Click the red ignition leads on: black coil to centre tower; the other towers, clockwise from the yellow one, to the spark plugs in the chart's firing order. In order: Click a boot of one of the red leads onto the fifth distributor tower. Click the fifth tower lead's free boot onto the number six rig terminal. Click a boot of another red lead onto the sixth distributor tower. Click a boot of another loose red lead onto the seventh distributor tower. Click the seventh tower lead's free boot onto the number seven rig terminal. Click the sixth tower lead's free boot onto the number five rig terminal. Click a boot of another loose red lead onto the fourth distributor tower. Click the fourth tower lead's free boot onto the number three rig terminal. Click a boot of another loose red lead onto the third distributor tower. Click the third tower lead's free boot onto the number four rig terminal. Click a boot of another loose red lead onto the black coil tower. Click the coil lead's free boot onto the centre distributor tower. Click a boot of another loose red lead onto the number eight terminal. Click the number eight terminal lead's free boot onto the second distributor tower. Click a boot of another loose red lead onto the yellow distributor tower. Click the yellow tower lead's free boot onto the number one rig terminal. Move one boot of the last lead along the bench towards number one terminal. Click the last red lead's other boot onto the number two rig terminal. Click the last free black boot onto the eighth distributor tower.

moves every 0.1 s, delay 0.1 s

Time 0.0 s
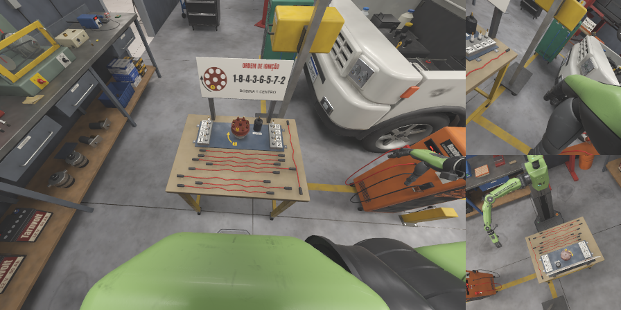C559 R665636318500600500505500600096t515488623i521606624m504606625r487607622e627544252 E502559

hold
E490498
E466495
E438491
E423488
E431489
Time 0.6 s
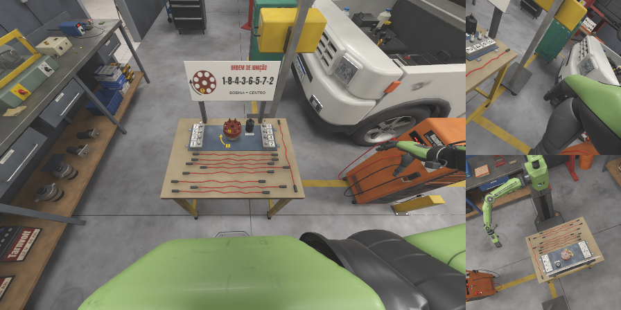C558 R655636335500600500494500600096t515488623i521606624m504606625r487607622e624544265 E496558

E455493
hold
hold
hold
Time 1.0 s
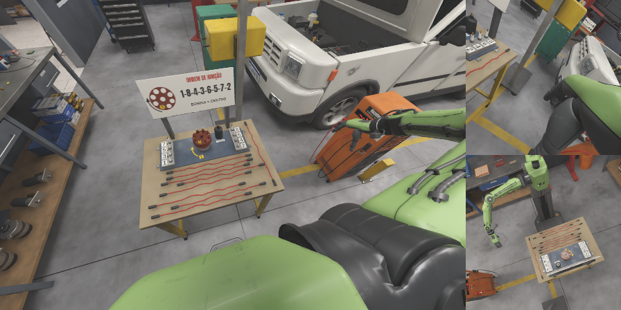C556 R627637368500600500471500596096t515488623i521606624m504606625r487607622e614545293 E482556

hold
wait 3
Ri498500500m500487500r500495501
Ri496500500m500461491r500472499
Ri495500500m501444468r501440477
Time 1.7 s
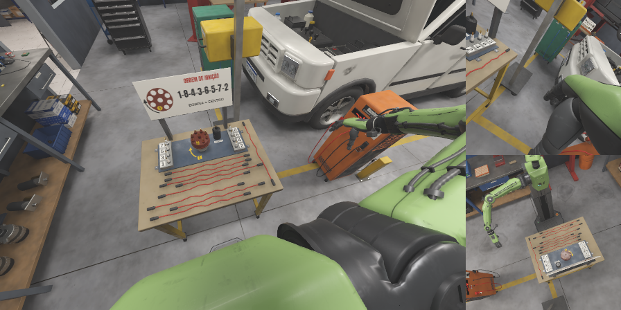C556 R626637369500600500470500595096t515488623i521606624m504603625r487606622e613545294 E482556

Rm502455454r502442452
Ri498500500m502478461r505469452
Rm501495480r502493469
Rm500499494r500500489
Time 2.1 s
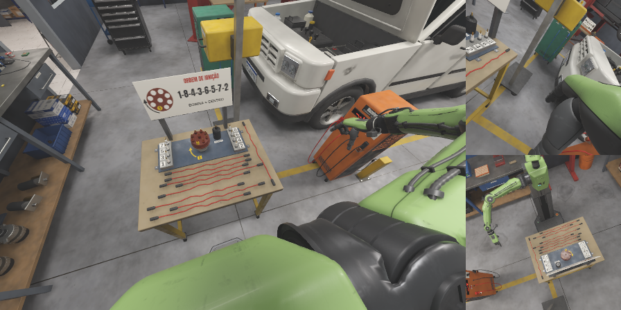C556 R626637369500600500470500595071t515488623i516604624m506544581r490540579e613545294 E482556

Rm500500498r500500495
R498506496501501500500t500506501i500494501
R495523487504504499500t500512501i500489501
R489539477507507498500t500513501i500487501
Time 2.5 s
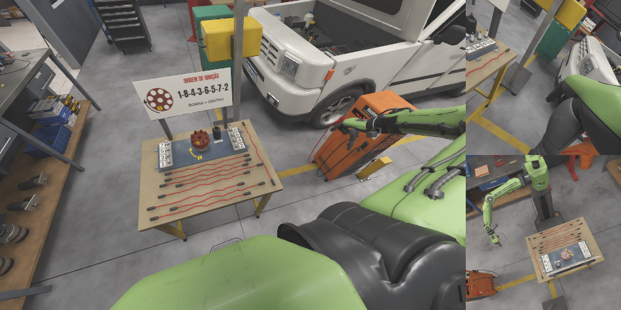C556 R626638368500600501470500596069t515489623i515604624m506544575r490540567e614545293 E482556

R481547470508509498500t500513500i500486500
R471546467507511498500t500512500i500487500
R460541468506511498500t500513500i500487500
R452533470505511497500t500513500i500487500
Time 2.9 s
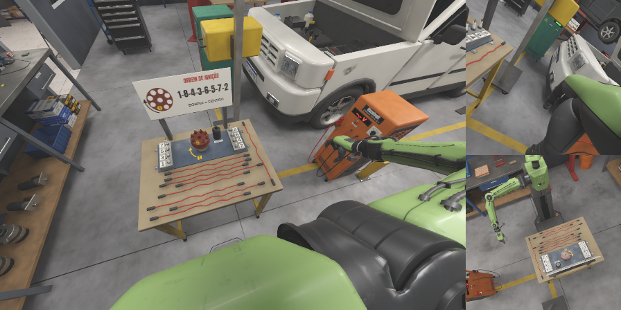C556 R618655358503599510483491598043t515506624i515585625m506544574r490540566e619558279 E482556

R447526471503511497500t500511500i500488500
R444517472501511498500t500509500i500488500
R441508473500510499500t500508500i500493500
R440500474498509500500t500509500i500496500
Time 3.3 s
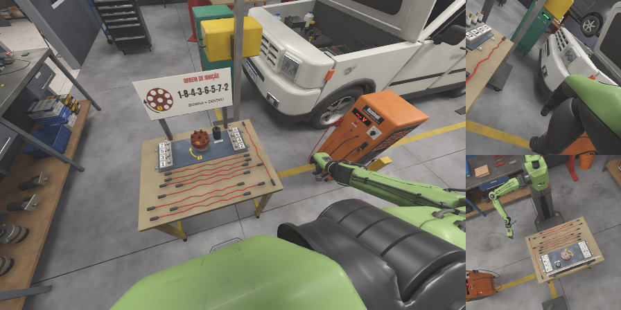C556 R600666347509599514496486599023t515519624i516572625m506544574r490540566e618577262 E482556

R441493473497508501500t500503499i500496499
R443487473496507501500t502520494i503477493m500500498r500500498
R445481473495506502500t500502500i500499500m500499500r500500499
R449477472494505502500t502521493i503483493m500500499r500500498
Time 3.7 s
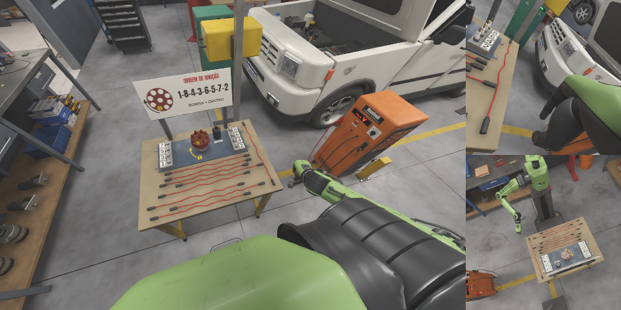C556 R572664335510599509510490599006t516531623i516559624m506544574r490541566e609597250 E482556

R455476473494504503500t499493502i498511503m500500501r500500501
R462477475495503503500
R470479478495502503500t499489503
R478484483496501502500
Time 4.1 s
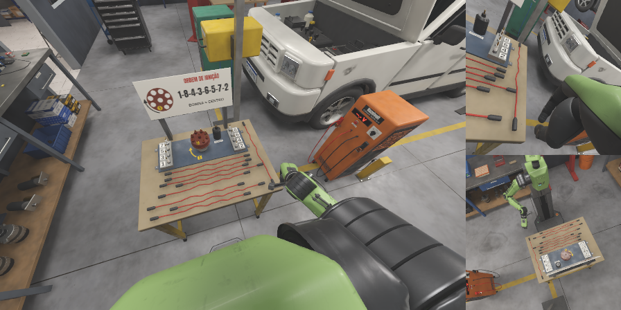C556 R553654324506600502516497599003t516534623i516560624m506544574r490540566e596611243 E482556

R488492491
hold
hold
hold
